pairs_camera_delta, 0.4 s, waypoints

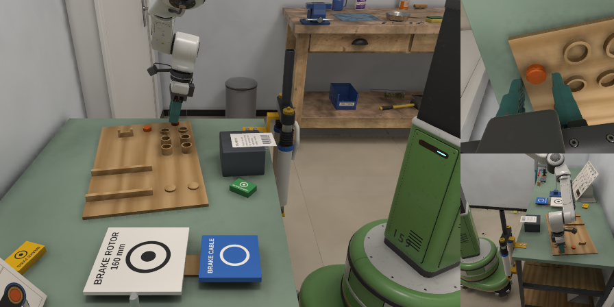R -182 -120 1260, -24 87 44, 18 48 -86, 37. Base. Camera 558, 0 -87 -49

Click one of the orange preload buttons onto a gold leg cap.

position x=+0 y=+13 z=+7 rotation rx=+0.1 ry=+0.0 rz=+0.1 grip=-22 | base forward=+0 left=+0 turn_left=+0.0
